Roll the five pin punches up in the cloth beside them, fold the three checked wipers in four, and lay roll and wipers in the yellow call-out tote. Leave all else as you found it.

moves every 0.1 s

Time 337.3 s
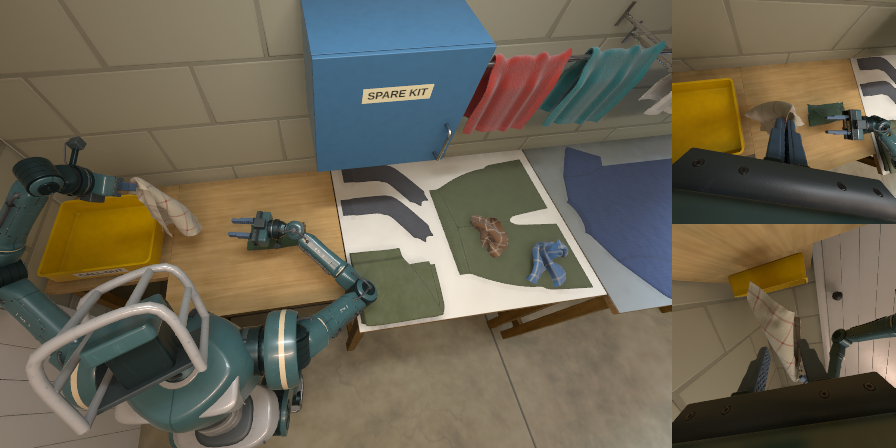C560 R413727370400503505495500400041e523743319 L364671372522584551596491474002e305672309

L500499499496484492500
L500499499496484492500
L500499499496484492500
L500500499496484492500
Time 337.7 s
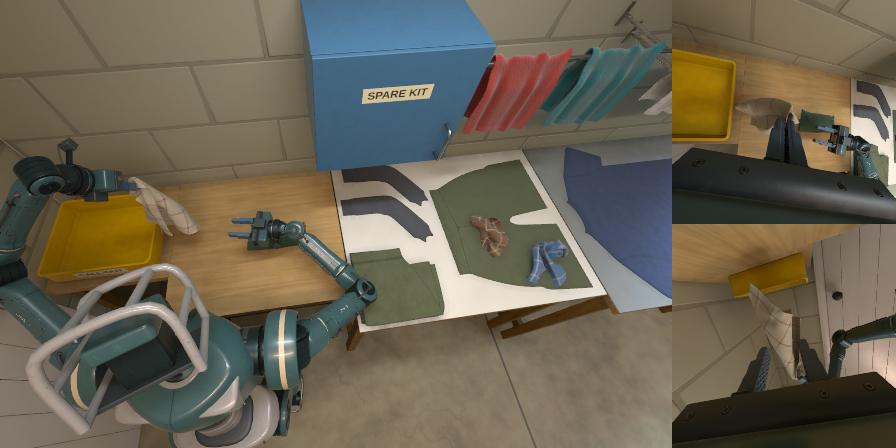C560 R413727370400503505495500400041e523743319 L364671372519584550597477502002e306671309

L501500499496484492500
L501499499496484492500
L500499499496484492500e501495498
L500500499496485492500
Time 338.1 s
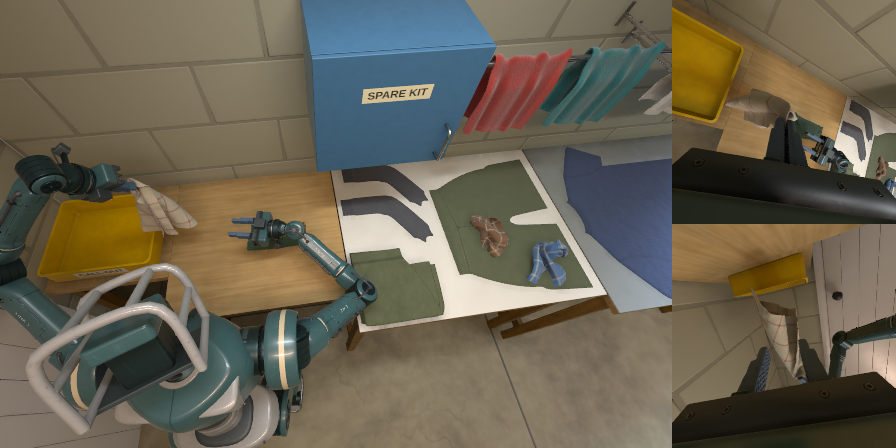C560 R413727370400503505495500400041e523743319 L364671371518585549590466527002e306670309

L501500499496484491500
L501500499496484492500
L500499499496484492500
L500499499496485492500
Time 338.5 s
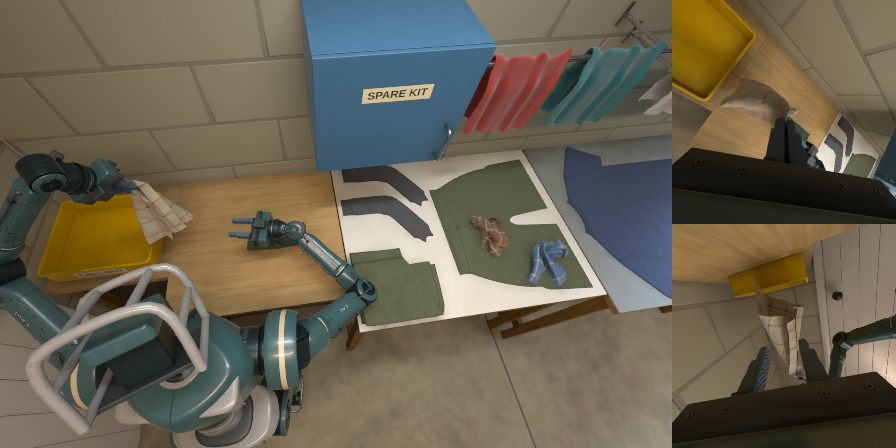C560 R413727370400503505495500400041e523743319 L364671371517586547576458550002e307669309

L500500500498491495500
hold
L500500500
hold
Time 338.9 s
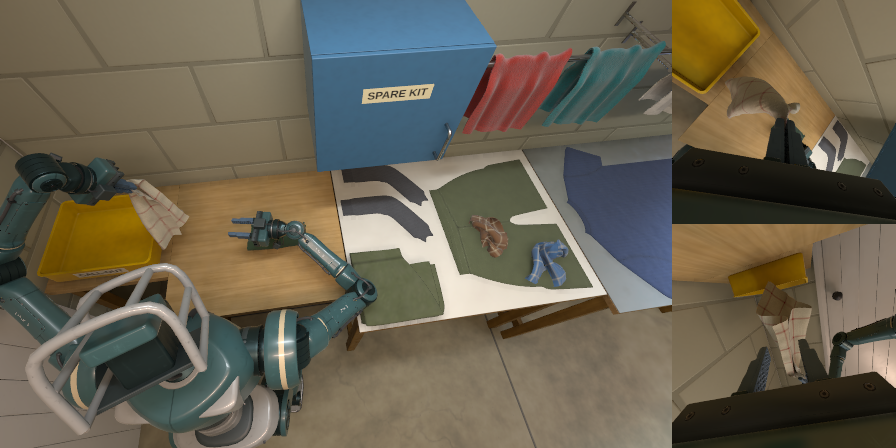C560 R413727370400503505495500400041e523743319 L364671371517586547572456554002e307669309

hold
hold
hold
hold
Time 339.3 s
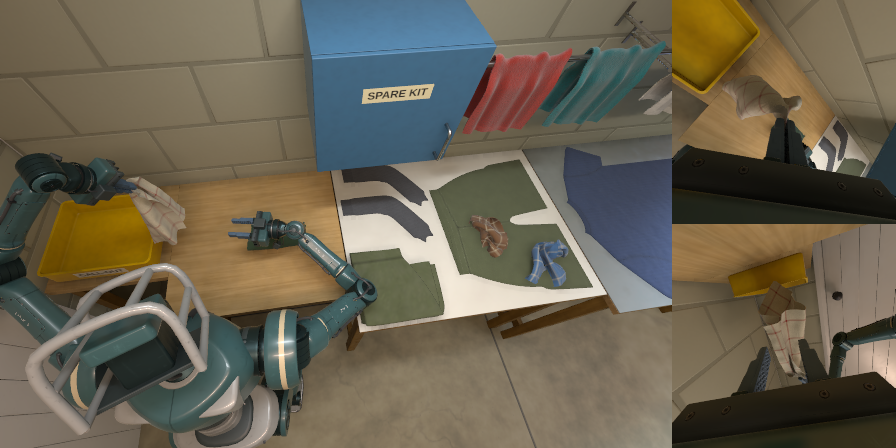C560 R413727370400503505495500400041e523743319 L365671371517586547572456553002e307669309

hold
hold
hold
hold
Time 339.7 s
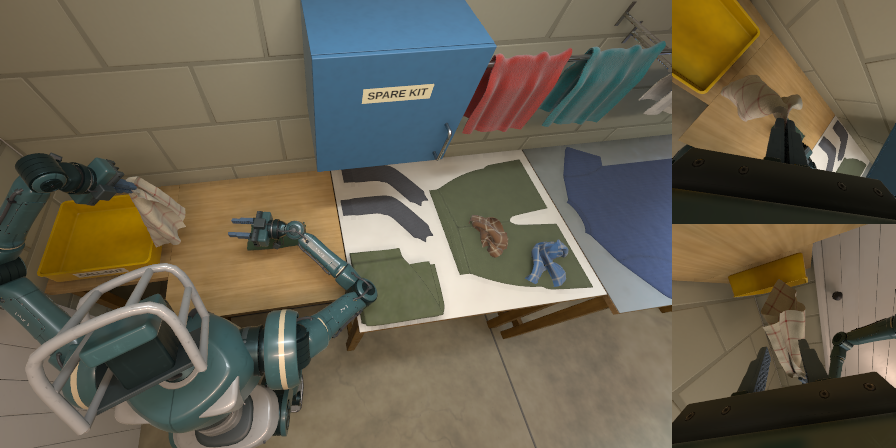C560 R413727370400503505495500400041e523743319 L365671371517586547572456553002e307669309

hold
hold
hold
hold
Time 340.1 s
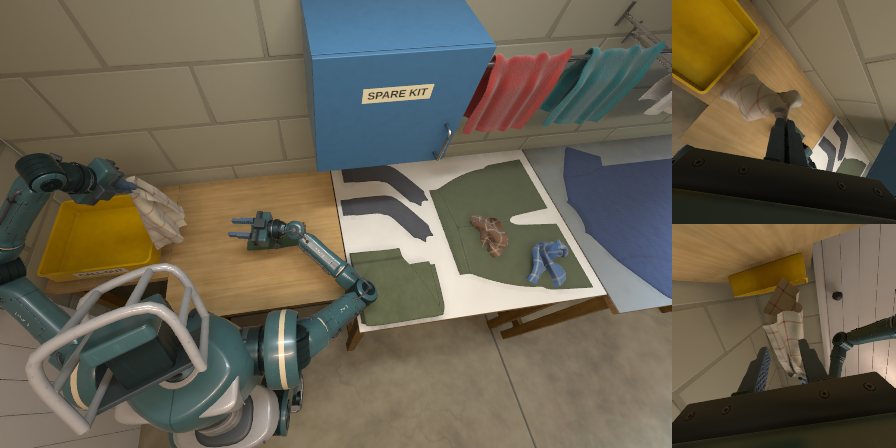C560 R413727370400503505495500400041e523743319 L365671371517586547572456553002e307669309

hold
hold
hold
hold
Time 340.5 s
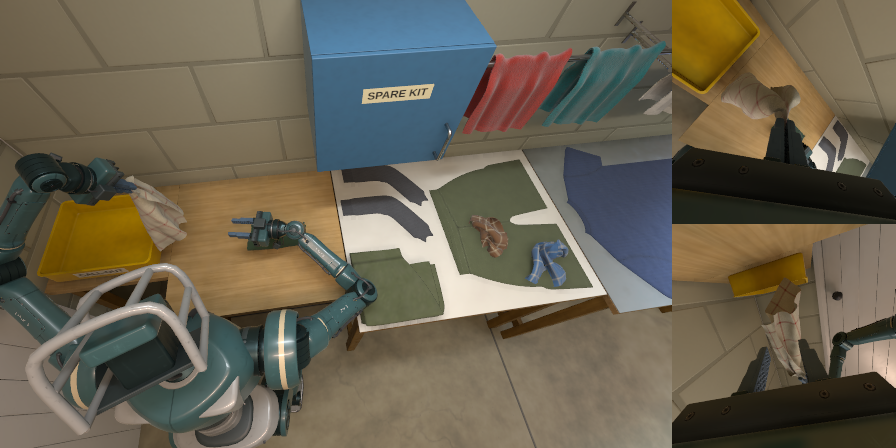C560 R413727370400503505495500400041e523743319 L365671371517586547572456553002e307669309

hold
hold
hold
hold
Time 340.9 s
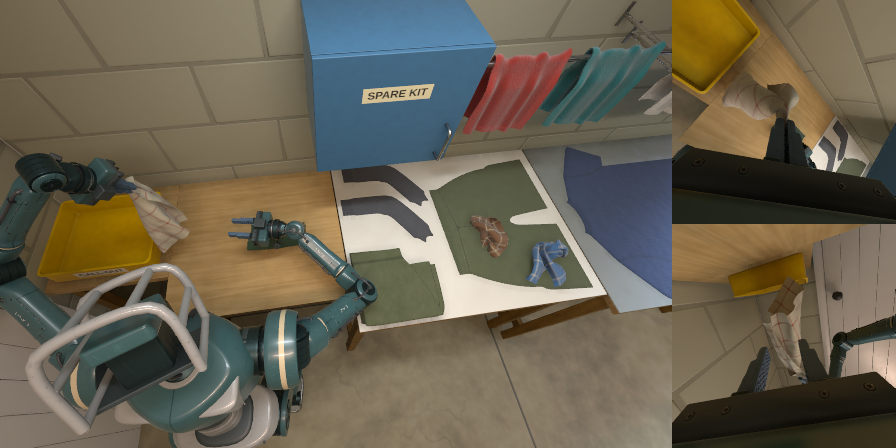C560 R413727370400503505495500400041e523743319 L365671371517586547572456553002e307669309

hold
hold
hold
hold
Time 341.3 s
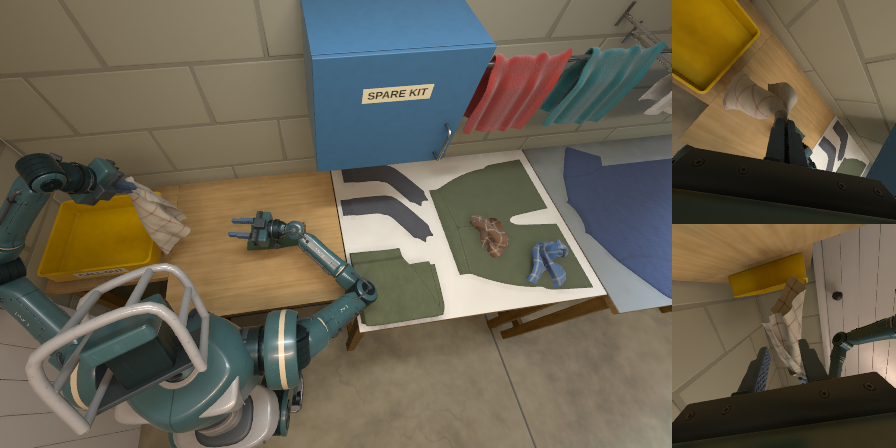C560 R413727370400503505495500400041e523743319 L365671371517586547572456553002e307669309

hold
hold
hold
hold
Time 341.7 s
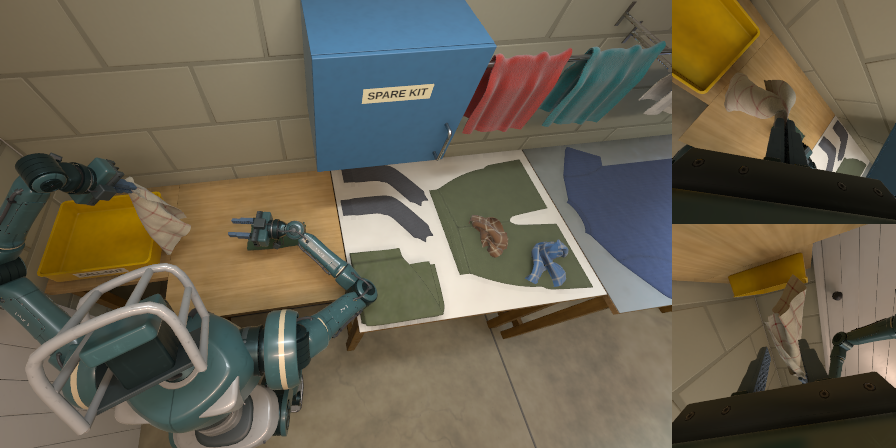C560 R413727370400503505495500400041e523743319 L365671371517586547572456553002e307669309

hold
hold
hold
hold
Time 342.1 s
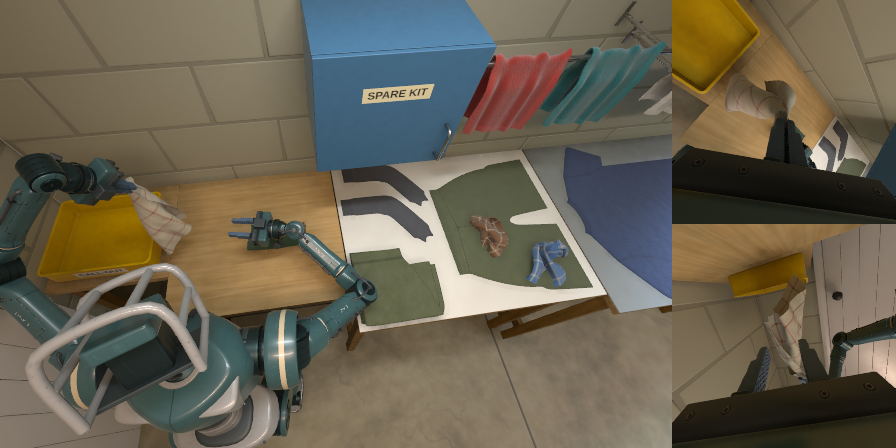C560 R413727370400503505495500400041e523743319 L365671371517586547572456553002e307669309

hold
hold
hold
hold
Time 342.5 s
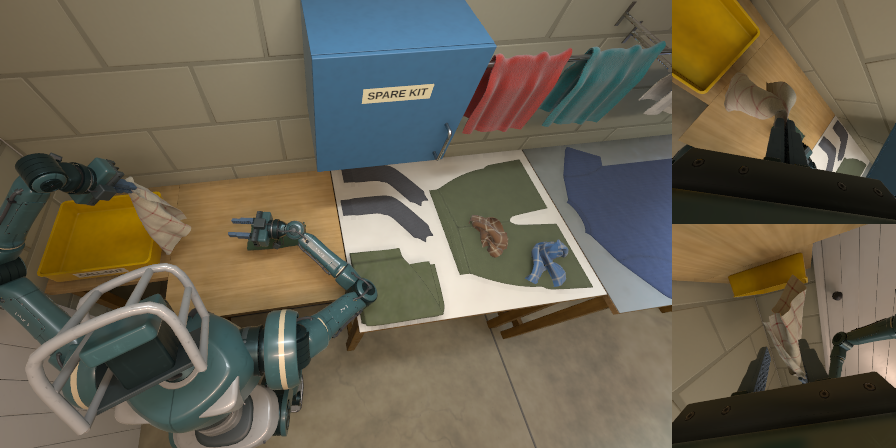C560 R413727370400503505495500400041e523743319 L365671371517586547572456553002e307669309

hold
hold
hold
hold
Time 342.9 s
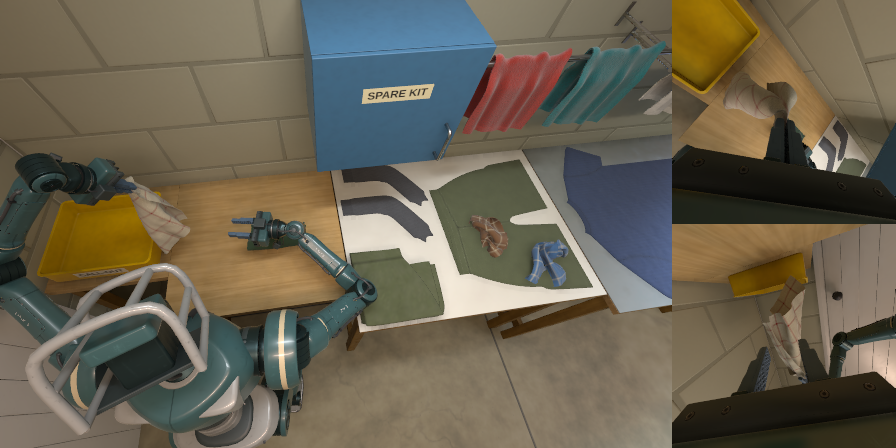C560 R413727370400503505495500400041e523743319 L365671371517586547572456553002e307669309

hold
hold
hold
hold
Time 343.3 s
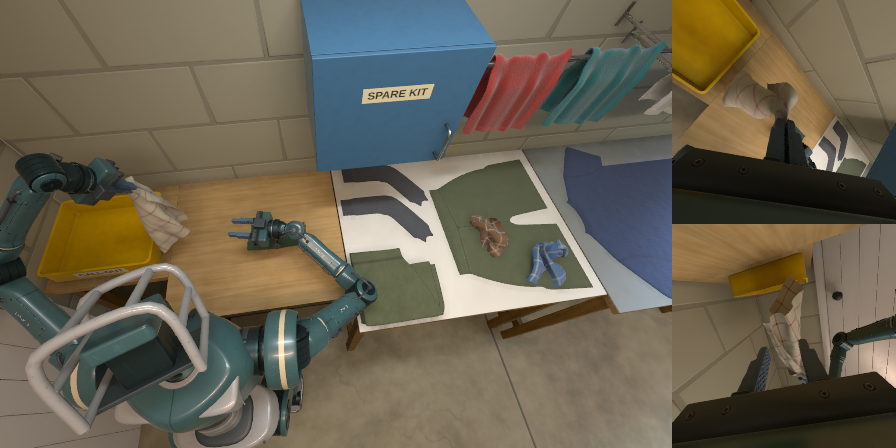C560 R413727370400503505495500400041e523743319 L365671371517586547572456553002e307669309

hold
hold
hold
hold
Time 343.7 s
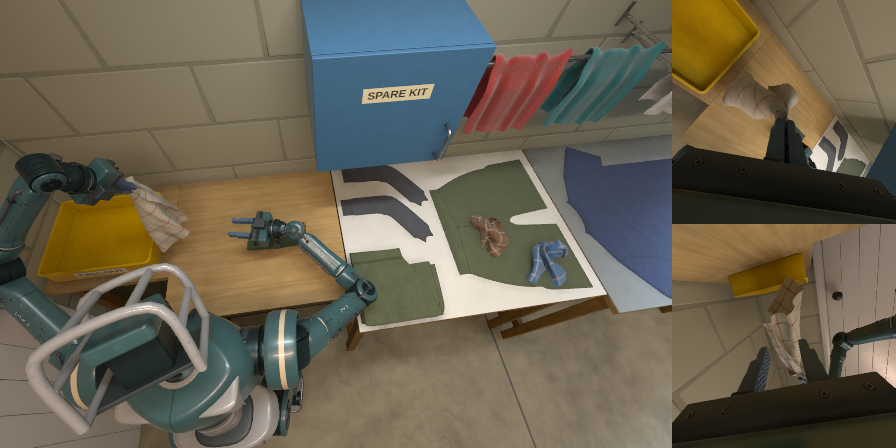C560 R413727370400503505495500400041e523743319 L365671371517586547572456553002e307669309

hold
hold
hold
R489500505500496500496
R477500510500491500493
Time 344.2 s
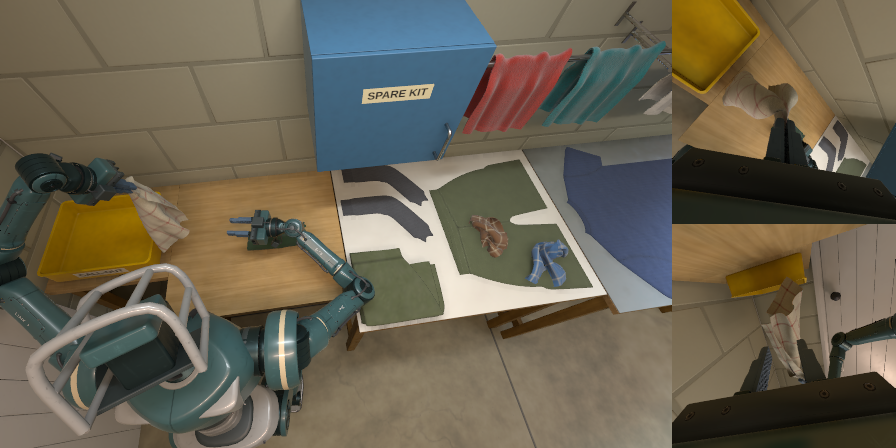C560 R410727371400503500500500400033e521743321 L365670371517586547573456553002e307669309

R472500512500489500500 L499500500499499500500
R473500512500489500497 L500500500
R474500512500490500500 L501500500500500500500
R473500512500490500497
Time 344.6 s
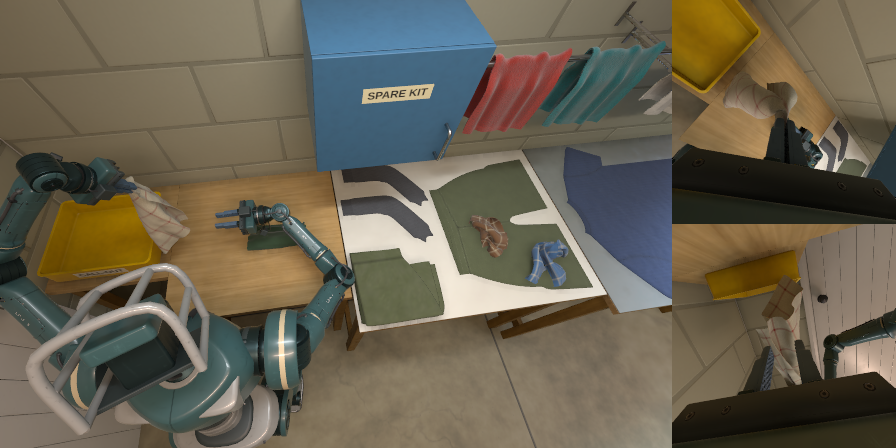C560 R398727377401503484516500401027e505744332 L365671371517587547572457554002e307669309

R473500512500490500500 L499500500
R474500512500490500497
R474500513500490500500
R476500511500491500500
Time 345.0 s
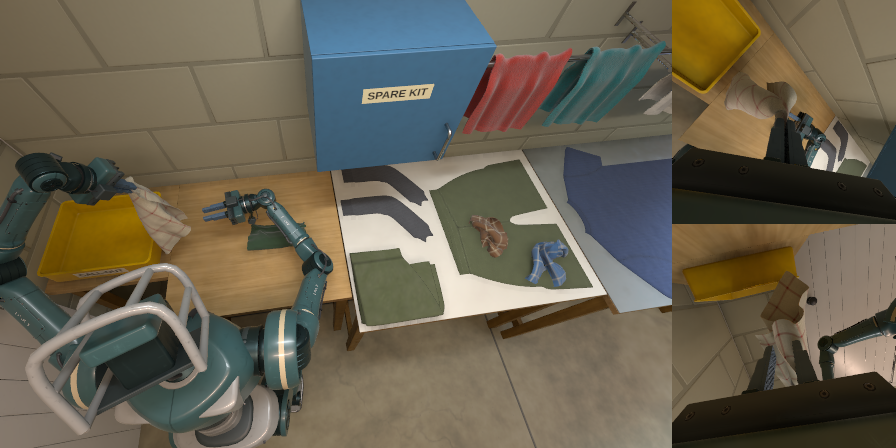C560 R387727382405503468532500405025e487740341 L365671371517587547572457554002e307669309

R485500506500495499500
R495500502
R500500501501500500500
hold
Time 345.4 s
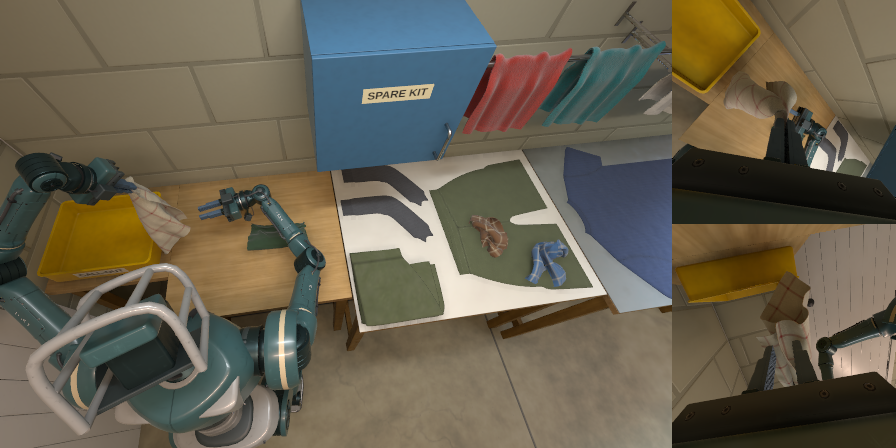C560 R384727383406503465535500406025e481737343 L365671371517587547572457554002e307669309

hold
hold
hold
hold
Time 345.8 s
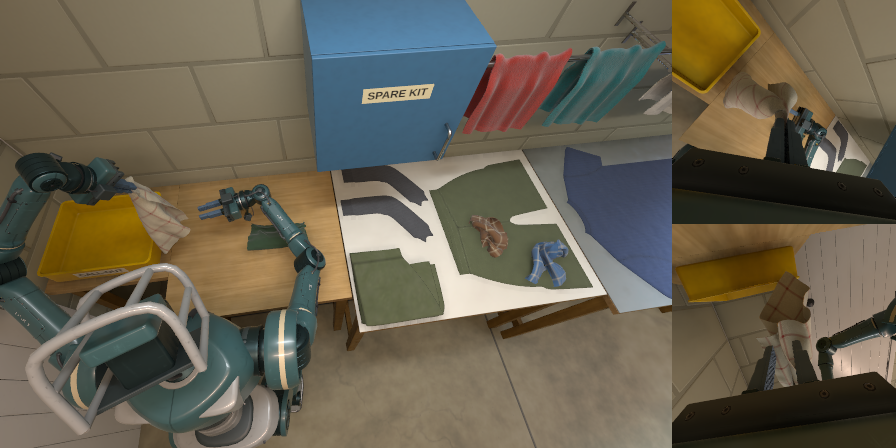C560 R384727384406504465535500406025e481737343 L365671371517587547572457554002e307669309

hold
hold
hold
hold
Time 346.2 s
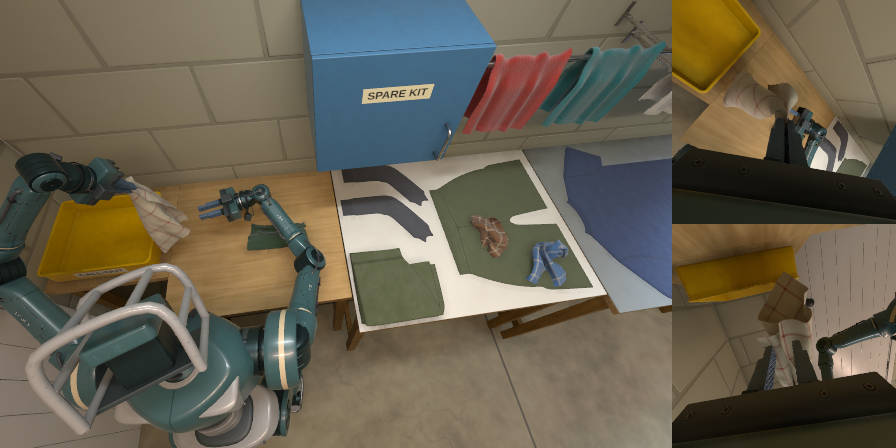C560 R384727384406504465535500406025e481737343 L364671371517587547572457554002e307669309

hold
hold
R489503498500499500500
R478507496500498500500
R473508495499498500500
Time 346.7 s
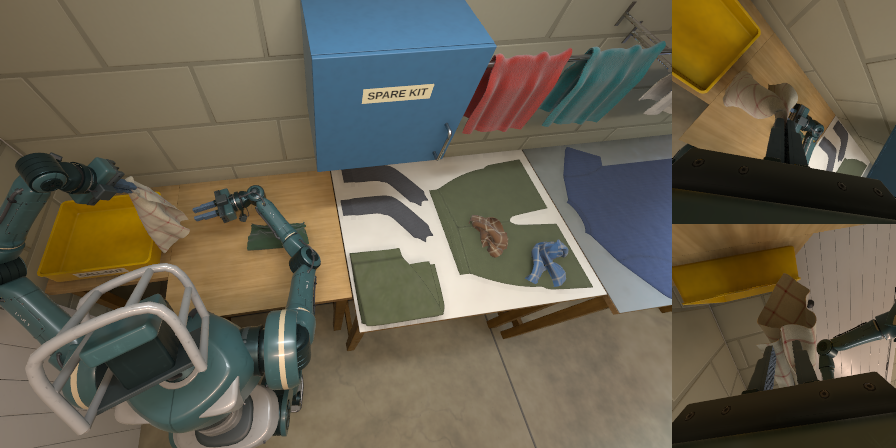C560 R378729382407503463537500407025e477736344 L364671371517587547572457554002e307669309

R474508495500498500500
R479505495
R483502494
R485500494
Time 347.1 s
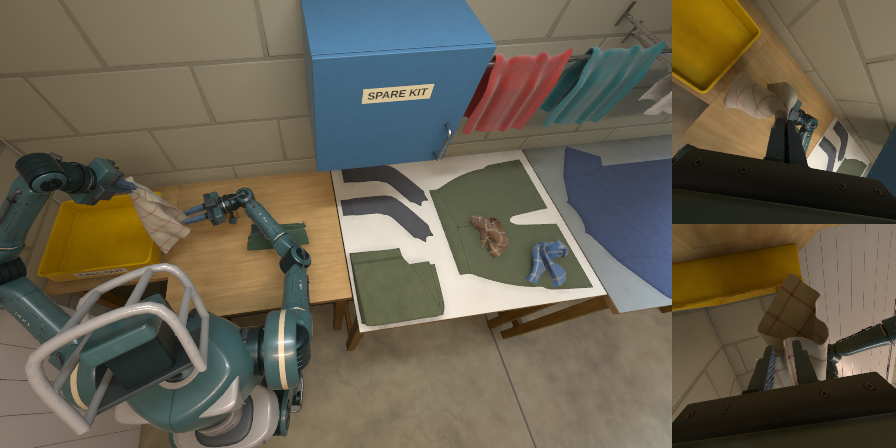C560 R369731380408503462538500408025e469736344 L365671371517587547572457554002e307669309

R485500494
R491500496
hold
hold
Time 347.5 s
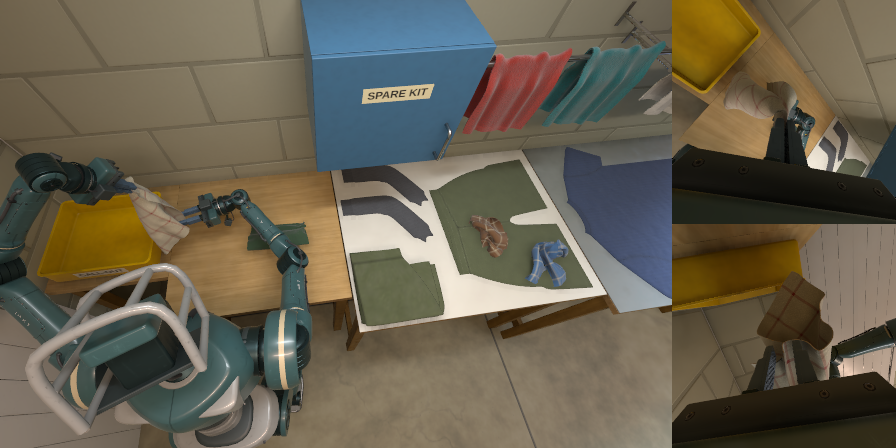C560 R366731379408503462538500407025e467736344 L365671371517587547572457554002e307669309

hold
R500500500500500500490
R500500500500500500490
R500500500500500500490
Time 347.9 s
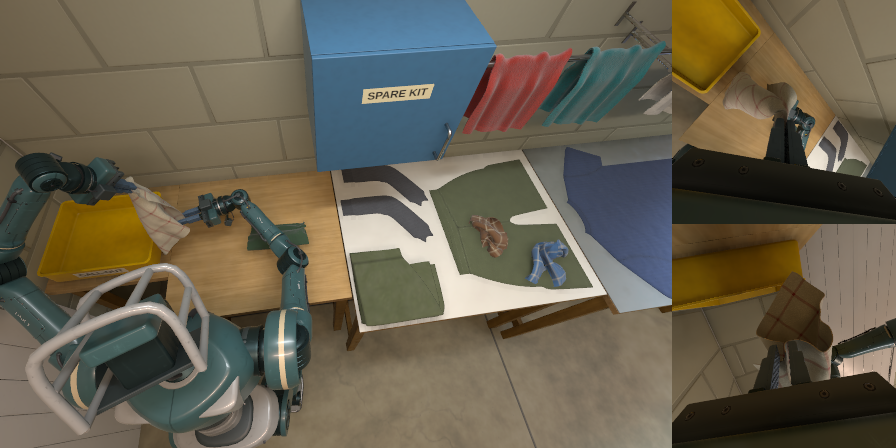C560 R366731379408503462538500407014e467736344 L365671371517587547572457554002e307669309

R500500500500500500486
hold
hold
hold
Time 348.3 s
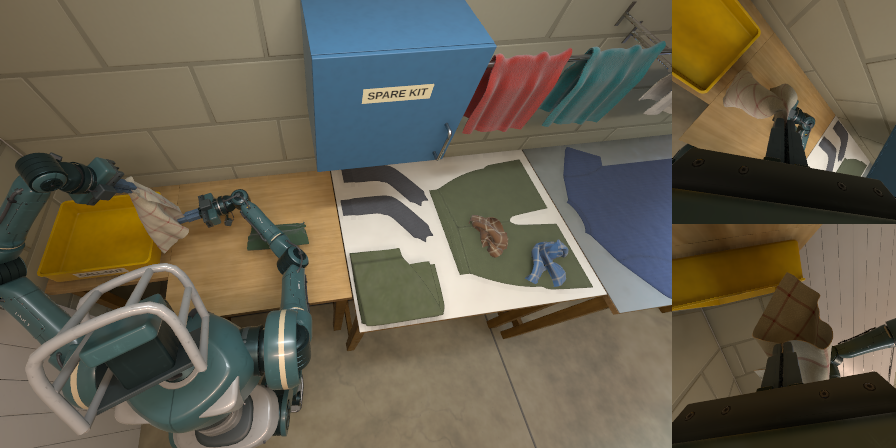C560 R366731379408503462538500407002e467736344 L364671371517587547572457554002e307669309

hold
hold
hold
hold
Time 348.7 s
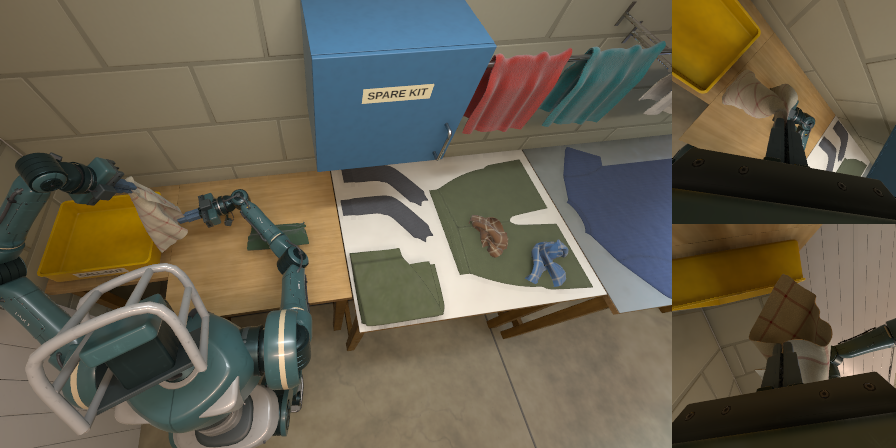C560 R366731379407503462538500407002e467736344 L364671371517587547572457554002e307669309

hold
hold
hold
R507499499500500497500 L501500499498498498500
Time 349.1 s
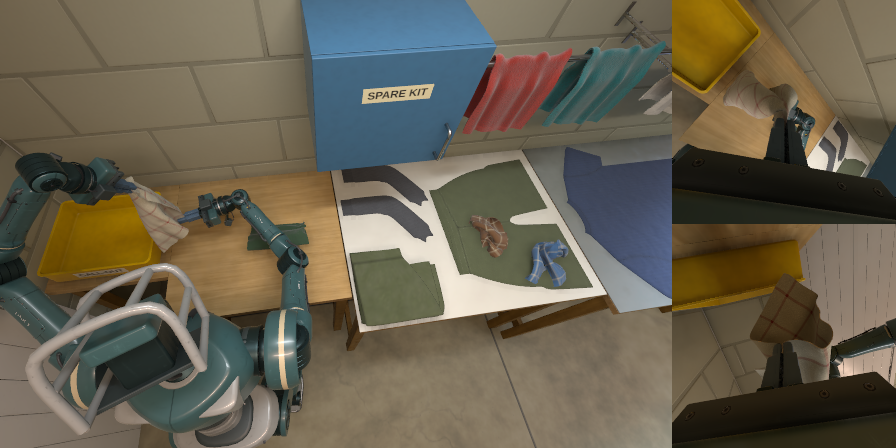C560 R366731379408504462538500407002e467736344 L364671371517587547572457554002e307669309

R515498499501501494500 L501500498497497497500
R520496499502502492500 L502500497496496496500
R522495498502501491500 L502501497495495495500
R524495498503501490500 L501501497494495494500
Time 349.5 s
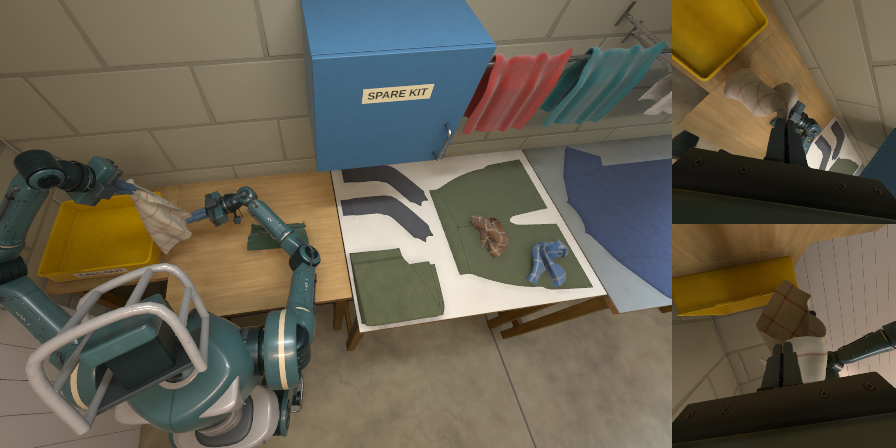C560 R374729378408515464536498407002e477734345 L365671370519588543566456561002e307669309

R525494498503502490500 L501502496493494494500
R526492497503502489500e530482504 L502502496493494494500
R527491496503502488500 L502502496493494493500
R528490497503502488500 L502503496493493493500
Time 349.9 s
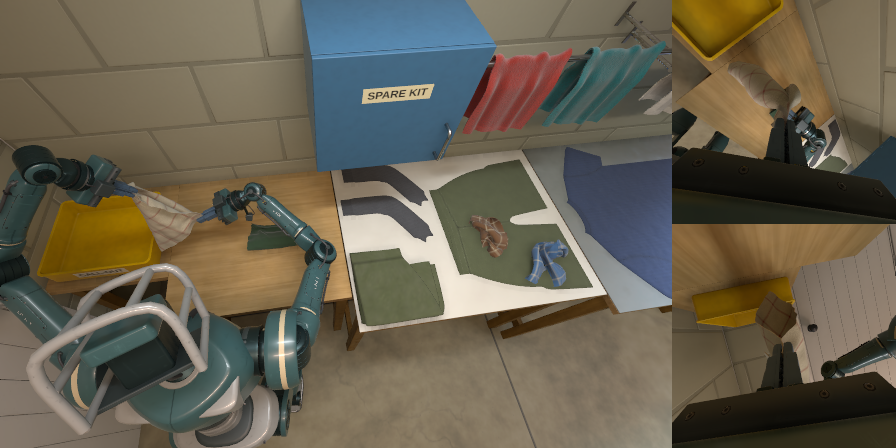C560 R387725377411534469531497405002e490727346 L366672368526590534555457572002e308669310

R529489497503502487500 L502504495493493493500e497500498
R529488496503502486500 L502505495492493492500
R528487495503502486500 L502505495492493492500
R527486495503502486500 L502506495492492491500
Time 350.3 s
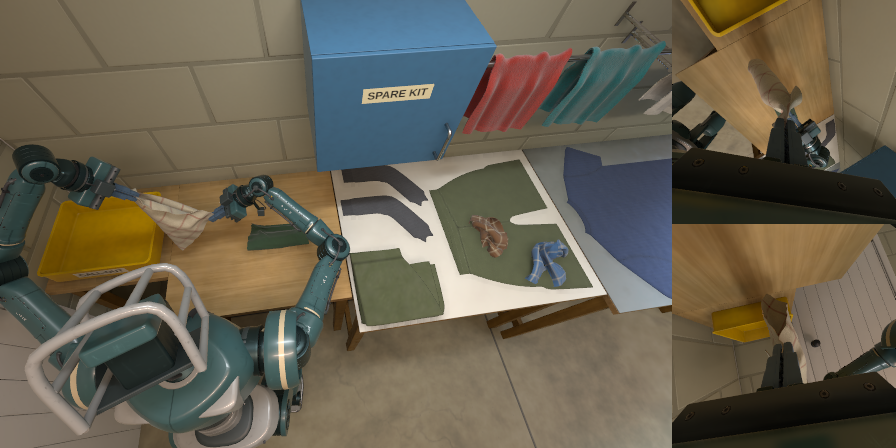C560 R399720375419553474527495404002e500717346 L367674366533591526542461582002e306670310

R527486495504502486500 L502507495491492492500
R526485494504502486500 L502507495491493492500
R525485494503503485500 L502508495492493492500
R523484493503503485500 L502509495492492491500
